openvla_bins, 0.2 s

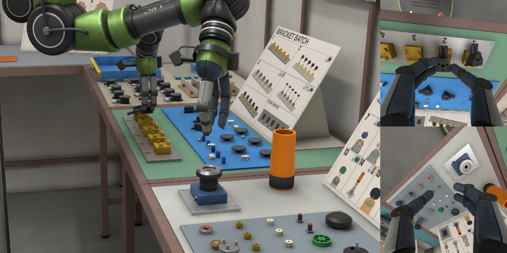R 40 -7 1163, -2 96 28, 32 -26 91, 38, tips 0 -28 145, 12 27 147, -12 27 147. L -121 -64 1765, -1 96 29, -25 -28 93, 23, tips 0 20 145, 12 -18 146, -12 -22 146. Base. Camera 1311, 2 -96 -28

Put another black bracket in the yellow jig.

128 128 128 128 128 128 78 128 128 128 128 128 128 128 128 128 128 128 128 128 128 128 17 128 131 129 128 125 129 128 126 129 128 128 128
